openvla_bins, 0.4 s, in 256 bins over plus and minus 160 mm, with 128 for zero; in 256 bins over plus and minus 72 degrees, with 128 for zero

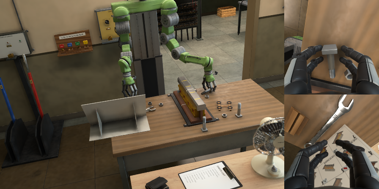R -85 14 1941, 16 96 24, 79 3 -61, 19, tips 18 -18 147, 18 18 147, -18 18 146, -18 -18 146. L 555 -41 2174, 20 84 51, 45 39 -81, 46, tips 18 31 147, 18 -31 147, -18 -31 147, -18 31 146. Base. Camera 1099, -12 -87 -48

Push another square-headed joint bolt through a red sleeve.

128 128 128 128 128 128 39 128 128 128 128 128 128 128 128 128 128 128 128 126 128 129 127 121 125 94 128 128 128 128 127 128 128 128 128 128 128 128 128 128 128
